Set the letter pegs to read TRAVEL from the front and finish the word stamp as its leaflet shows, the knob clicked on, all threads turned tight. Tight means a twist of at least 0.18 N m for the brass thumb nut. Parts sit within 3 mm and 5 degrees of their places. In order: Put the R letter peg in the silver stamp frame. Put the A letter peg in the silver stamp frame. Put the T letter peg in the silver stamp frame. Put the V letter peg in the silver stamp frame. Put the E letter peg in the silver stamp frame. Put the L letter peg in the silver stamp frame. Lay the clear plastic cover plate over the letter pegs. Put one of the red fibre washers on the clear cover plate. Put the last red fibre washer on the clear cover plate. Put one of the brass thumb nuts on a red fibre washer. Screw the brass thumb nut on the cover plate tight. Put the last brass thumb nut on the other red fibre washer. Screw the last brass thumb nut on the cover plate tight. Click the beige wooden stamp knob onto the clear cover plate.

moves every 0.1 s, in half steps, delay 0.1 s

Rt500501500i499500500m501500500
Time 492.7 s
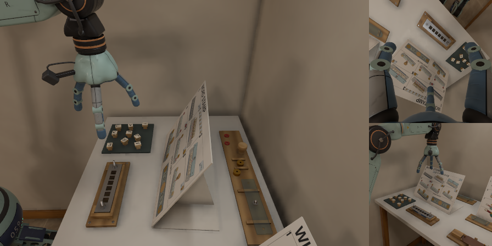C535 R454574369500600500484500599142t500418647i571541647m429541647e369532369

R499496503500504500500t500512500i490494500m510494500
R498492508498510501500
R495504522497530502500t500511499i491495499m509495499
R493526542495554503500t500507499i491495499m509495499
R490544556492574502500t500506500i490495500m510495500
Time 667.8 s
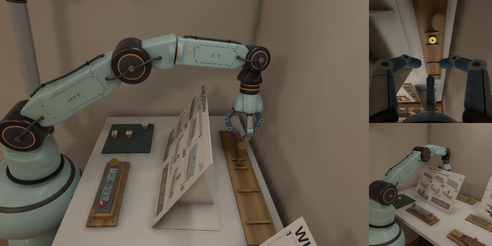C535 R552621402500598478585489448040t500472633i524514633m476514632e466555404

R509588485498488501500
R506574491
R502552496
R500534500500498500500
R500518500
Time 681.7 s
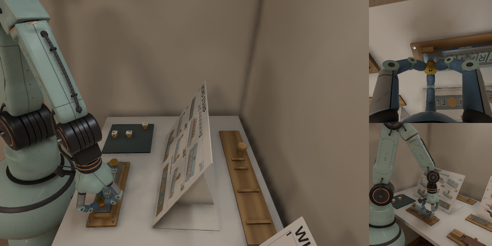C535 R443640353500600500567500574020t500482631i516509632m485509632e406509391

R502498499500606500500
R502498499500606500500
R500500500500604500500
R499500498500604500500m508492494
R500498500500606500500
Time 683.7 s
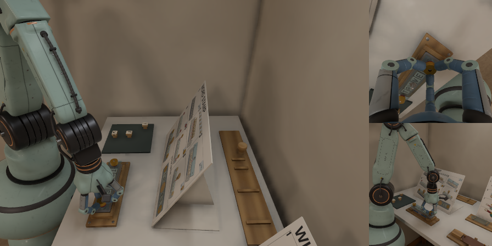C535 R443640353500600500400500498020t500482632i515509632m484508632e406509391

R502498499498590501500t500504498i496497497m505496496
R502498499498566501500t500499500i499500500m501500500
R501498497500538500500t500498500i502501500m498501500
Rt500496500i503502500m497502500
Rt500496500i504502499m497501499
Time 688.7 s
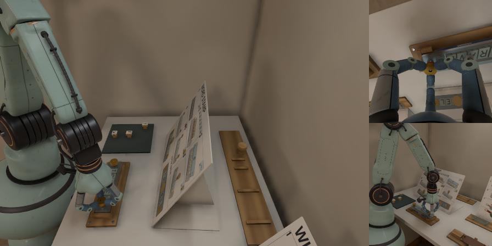C535 R443641354500600500574500567020t500483632i516508632m484510632e406509391

R499498498500604500500i489496493m509493494
R499498498500606500500
R501498497500606500500
R501498497500604500500
R501498497500604500500
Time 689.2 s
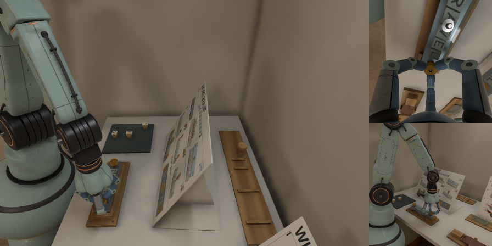C535 R443641354500600500597500475020t500483632i516508632m484510632e406509391

R501498497500606500500
R499498498500606500500
R499498498500606500500
R499498498500608500500
R499498498500604500500
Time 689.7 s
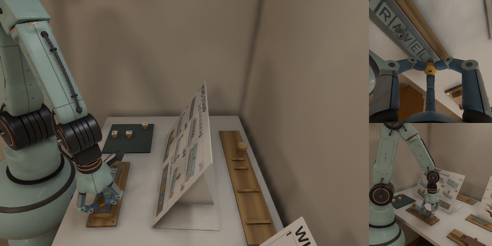C535 R443641354500600500532500405020t500482632i516508632m484509632e406509390

R499498498500606500500
R499498498498606501500
R499498498498606501500
R500498500500604500500
R500500500500604500500
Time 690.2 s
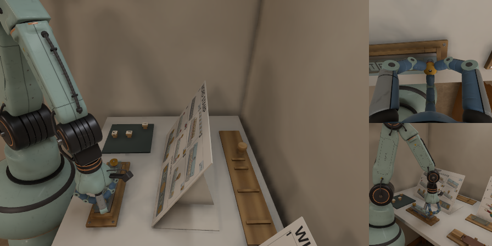C535 R443640353500600500439500421020t500482632i516508632m484509632e406509390

R500500500500606500500
R500498500498606501500
R500498500498604501500
R500498500500606500500
R500500500500602500500t500504497i492497495m507495495
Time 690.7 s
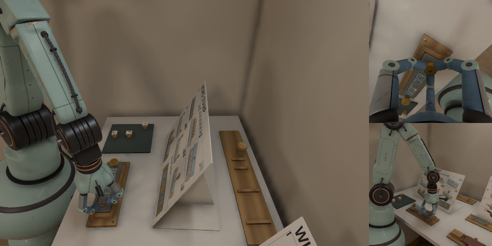C535 R443641353500600500400500507020t500482632i515508632m484509632e406509390

R500500500498578501500t500501499i497499498m503498498
R500498500498550501500t500499500i501500500m499500500
R500498500500524500500t500497500i503502500m497502500
R500498500500508500500t500495500i504503500m496502500
hold
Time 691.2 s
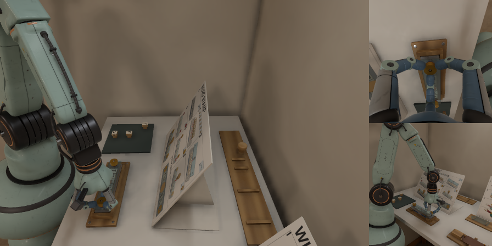C535 R443640353500600500417500556025t500480632i518509632m482510633e406509391

hold
hold
R500502500500482500500i501501500
R500502500500462500500
R500502500500434500500
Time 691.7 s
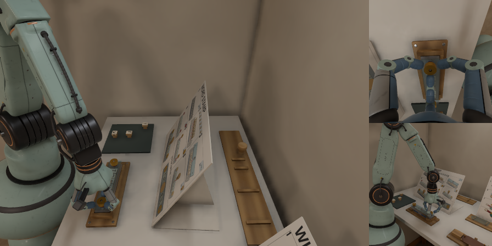C535 R443641353500600500413500549031t500476632i521511632m479511633e406509391

R500500500500408500500
R500500500500396500500
R500500500502394499500
R500500500502396499500
R500500500500396500500
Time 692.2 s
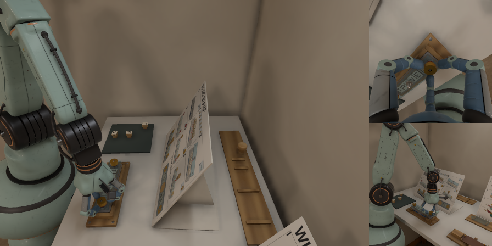C535 R443641353500600500407500464032t500476632i521512632m479511633e406509390

R500500500500394500500
R500500500500394500500
R500500500500394500500
R500500500500394500500
R500500500502394499500
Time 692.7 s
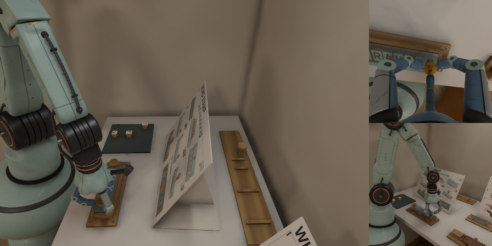C535 R443641353500600500479500402032t500476632i521512632m479511633e406509390

R500500500502396499500
R500500500500394500500
R500500500500394500500
R500500500500394500500
R500500500500394500500
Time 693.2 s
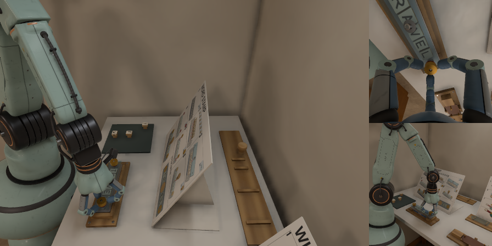C535 R443641353500600500570500429032t500476632i521512632m479511633e406509390

R500500500500396500500
R500500500500394500500
R500500500500394500500
R500500500500394500500
R500500500500394500500
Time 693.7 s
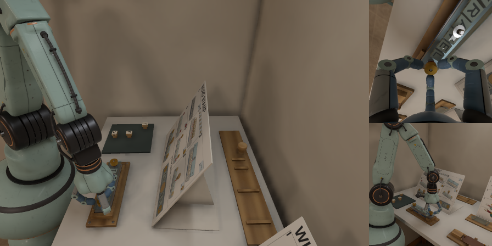C535 R443641353500600500598500519032t500476632i521512632m479511633e406509390

R500500500500394500500
R500500500500394500500
R500500500500396500500
R500500500500394500500
R500500500500394500500t500505500i496498500m505498500
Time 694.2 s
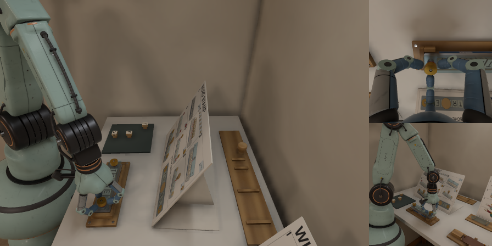C535 R443641353500600500538500592032t500476632i521512632m479511633e406509390

R500500500500394500500
R500500500500398500500i496498500
R500500500500420500500t500503501i496498500m501500500
R500500500500452500500t500500501i496498500
R500500500500492500500t500499500i499500500m501499499
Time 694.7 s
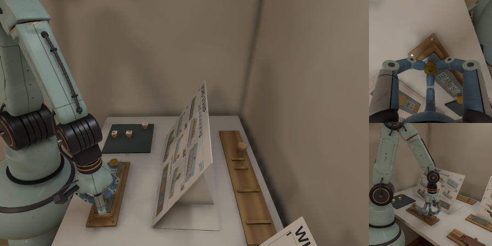C535 R443641353500600500456500590023t500481633i517510633m483510633e406509390

R500500500500528500500t500502498i497498497m506497497
R500500500500566500500t500505496i494496495m509495495
R500500500500592500500t500503498i495498497m506497497
R500500500500604500500i494498497m505496497
R500500500500604500500t500503498i493498496m506495495
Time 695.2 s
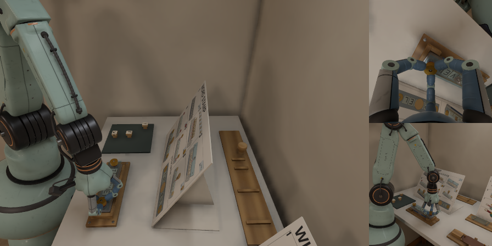C535 R443641353500600500504500600021t500482632i516508632m485510632e406509390

R500498500500604500500t500504498i492497496m507494495
R499498498500606500500t500505497i491497495m508494494
R499500498500606500500i490497494m509493494
R502500499500606500500t500506497i489496493m510493493
R502498499500606500500t500505497
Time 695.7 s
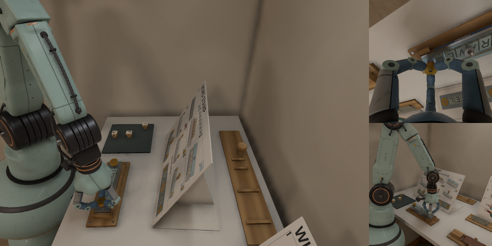C535 R443641354500600500585500552020t500482631i516508632m485510632e406509390

R501498497500606500500
R501498497500606500500
R499498498500604500500
R499498498500606500500
R499498498500606500500
